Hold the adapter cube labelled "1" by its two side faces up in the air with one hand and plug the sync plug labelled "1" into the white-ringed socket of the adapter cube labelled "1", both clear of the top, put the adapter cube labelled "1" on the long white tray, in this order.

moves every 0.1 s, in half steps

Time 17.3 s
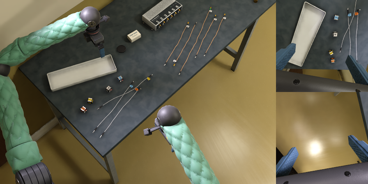C561 R518833380500600500447500585110e563795263 L439824496500600500553500415110e326812459

R500498496 L500496496
R500494496 L500492496
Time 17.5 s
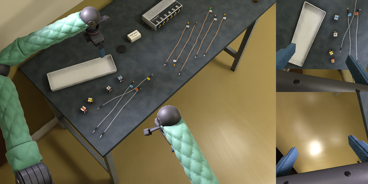C561 R518833380500600500447500585110e563795263 L439824496500600500553500415110e325812459

R500486498e499494512 L500484496e508482501
R500472498e499480512 L498472496e508470501
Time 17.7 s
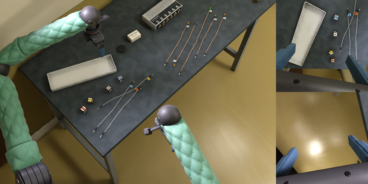C561 R518831381500600500447500585110e563794263 L439822496500600500553500415110e326811459

R498460496e501470512 L498460496e508458503
R498452496e501464512 L498450496e510452503
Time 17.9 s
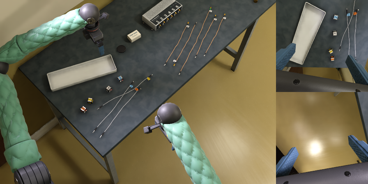C561 R518827380500600500447500585110e563790263 L438818496500600500553500415110e325808459

R500444496e499458512 L500442496e512444503
R500446496e499460512 L500444496e512446501
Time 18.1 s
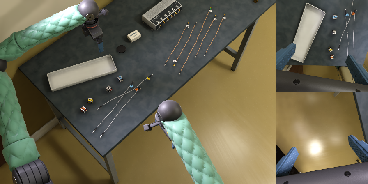C561 R518821380500600500447500585110e563785263 L438812496500600500553500415110e326802459

R500452496e499462512 L500452498e510450501
R500454498e499464512 L500454498e510452501
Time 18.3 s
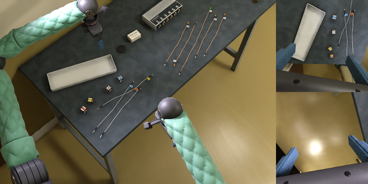C561 R518816380500600500447500585110e563780263 L439807496500600500553500415110e326798459

R498458498e499466512 L500458496e508454503
R498458496e501466512 L500456496e508454503
